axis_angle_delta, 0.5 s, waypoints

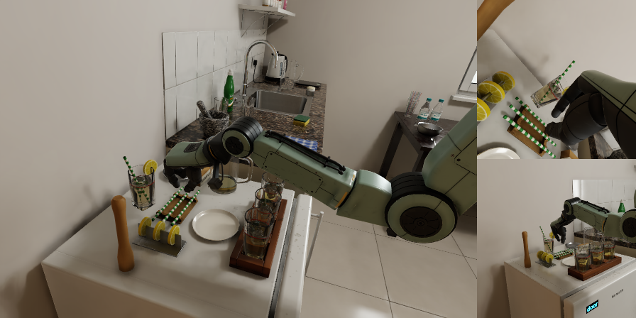R 700 -117 113, 19 -31 -93, 98 -1 21, 3, tips 20 40 149, 21 72 150, 8 52 90, -14 48 80. Camera 407 459 527, 22 -87 -45, -95 -29 9

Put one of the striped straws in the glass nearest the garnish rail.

position: 6.0 1.0 -4.6; rotation: -0.84 -0.53 -0.14 7.7; gripper: 0.3; thumb: 0.0 0.0 0.0; index: 0.0 0.0 0.0; middle: 0.0 0.0 0.0; ring: 0.0 0.0 0.0
